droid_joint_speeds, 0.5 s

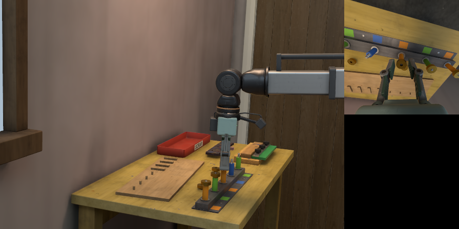R joints -7 86 137 137 0 -86 -9, 778 87 854, 0 0 -100, -27 96 0, 34. Torso joints 637. Camera 415 1450 1220, 35 -92 -17, -93 -37 4

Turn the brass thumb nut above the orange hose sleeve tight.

[0.00, 0.00, 0.001, 0.001, 0.00, -0.01, -2.08, 0.64, 0.000]
